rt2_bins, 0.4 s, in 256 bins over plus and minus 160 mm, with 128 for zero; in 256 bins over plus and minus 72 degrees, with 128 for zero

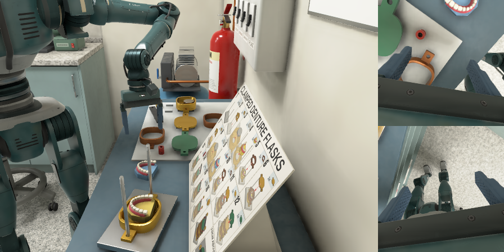R 377 -176 1226, 0 0 -100, 0 -100 0, 110. L 299 289 937, 13 -5 -99, -34 -94 1, 96. Base. Camera 1038 -150 1347, -69 58 -43, 65 76 0

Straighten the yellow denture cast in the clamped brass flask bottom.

0 128 128 128 128 128 128 0 179 77 146 123 115 167 33 128 128 128
